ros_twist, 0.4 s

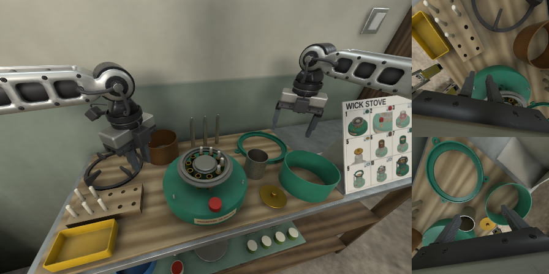R 502 -356 183, 0 0 -100, -59 -81 0, 90. L 448 104 161, 1 0 -100, 80 -60 1, 26. Base. Camera 127 -14 452, 81 -14 -58, -17 -99 0

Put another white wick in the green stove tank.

right_twist: {linear: {x: 0.000, y: 0.000, z: 0.000}, angular: {x: 0.00, y: 0.00, z: 0.00}}
right_gripper: {position: 0.090}
left_twist: {linear: {x: -0.075, y: 0.202, z: -0.057}, angular: {x: 0.00, y: 0.00, z: 0.00}}
left_gripper: {position: 0.026}
cmd_vel: {linear: {x: 0.000, y: 0.000}, angular: {z: 0.000}}
